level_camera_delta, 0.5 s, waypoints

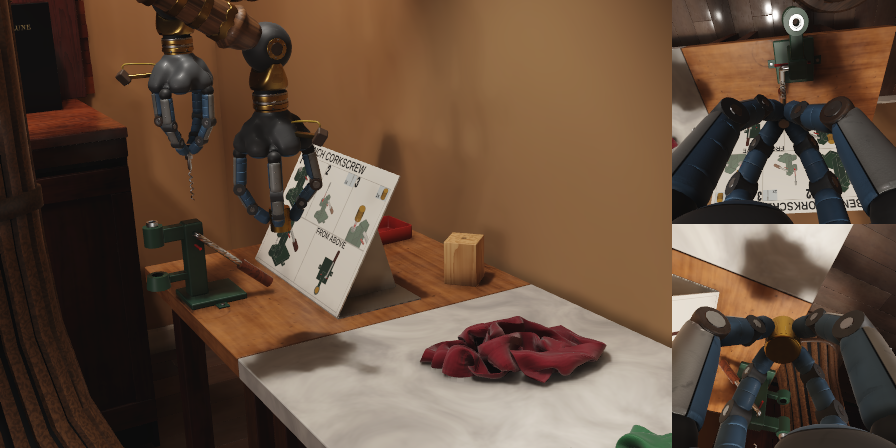R -120 439 1524, 0 100 0, -100 0 -7, 30, tips 0 -27 178, 25 0 179, 0 23 178, -24 -1 179. L -310 365 1776, 0 100 0, -92 0 39, 7, tips 0 13 178, 13 0 179, 0 -14 178, -13 1 179. Base. Camera 699, -1 29 96, 100 5 0

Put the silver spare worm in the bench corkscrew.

R500500500500500500485t502519490i476493486m501489494r518495491 L414518490500502501493t500493496i487499493m498511494r515501491 B500500500
